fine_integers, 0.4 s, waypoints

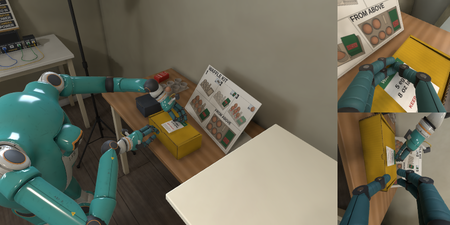R 498 37 150, 74 61 -30, 27 14 95, 13, tips 0 -16 145, 12 15 147, -12 15 146. L 650 166 113, 64 -33 -70, -46 -89 0, 0, tips 0 7 144, 12 -6 146, -12 -2 142. Base. Camera 484 -768 916, 8 78 -62, 99 -10 0
49782,3740,15013,10101,19674,14892,1314,0,-1568,14544,1152,1457,14674,-1151,1456,14633,64989,16617,11350,26637,-6417,11189,0,0,677,14358,1152,-566,14598,-1151,-165,14250,0,0,0

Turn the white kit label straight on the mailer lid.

49879,3783,14982,10106,19680,14885,1307,0,-1504,14468,1152,1470,14670,-1151,1438,14627,62760,15562,10686,26746,-6420,10984,0,0,196,14151,1151,-167,14398,-1152,-274,14403,-2,1,0
